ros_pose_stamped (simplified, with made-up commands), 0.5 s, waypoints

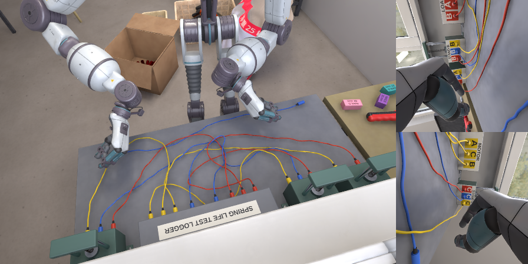R 534 -445 85, 37 -78 -49, 91 40 5, 9, tips 21 37 153, 24 80 155, 8 54 93. L 391 214 84, -1 87 -49, -100 -4 -5, 10, tips 21 -37 153, 23 -80 155, 9 -55 93. Camera 966 -82 828, -57 -1 -82, 6 100 -6
right_pose: {position: {x: 0.5341, y: -0.4450, z: 0.0855}, orientation: {x: 0.484, y: 0.716, z: -0.255, w: 0.433}}
right_gripper: {position: 0.0094}
right_thumb: {thumb_x: 0.0212, thumb_y: 0.0372, thumb_z: 0.1533}
right_index: {index_x: 0.0236, index_y: 0.0797, index_z: 0.1554}
right_middle: {middle_x: 0.0081, middle_y: 0.0544, middle_z: 0.0927}
left_pose: {position: {x: 0.3908, y: 0.2137, z: 0.0844}, orientation: {x: -0.632, y: 0.589, z: 0.349, w: 0.364}}
left_gripper: {position: 0.0102}
left_thumb: {thumb_x: 0.0215, thumb_y: -0.0366, thumb_z: 0.1531}
left_index: {index_x: 0.0233, index_y: -0.0797, index_z: 0.1548}
left_middle: {middle_x: 0.0087, middle_y: -0.0546, middle_z: 0.0926}

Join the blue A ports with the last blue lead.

right_pose: {position: {x: 0.4707, y: -0.4425, z: 0.0596}, orientation: {x: 0.604, y: 0.615, z: -0.331, w: 0.385}}
right_gripper: {position: 0.0102}
right_thumb: {thumb_x: 0.0213, thumb_y: 0.0373, thumb_z: 0.1533}
right_index: {index_x: 0.0235, index_y: 0.0796, index_z: 0.1554}
right_middle: {middle_x: 0.0080, middle_y: 0.0544, middle_z: 0.0928}
left_pose: {position: {x: 0.3063, y: 0.3343, z: 0.0592}, orientation: {x: -0.717, y: 0.478, z: 0.402, w: 0.307}}
left_gripper: {position: 0.0101}
left_thumb: {thumb_x: 0.0217, thumb_y: -0.0365, thumb_z: 0.1531}
left_index: {index_x: 0.0232, index_y: -0.0796, index_z: 0.1548}
left_middle: {middle_x: 0.0084, middle_y: -0.0539, middle_z: 0.0924}
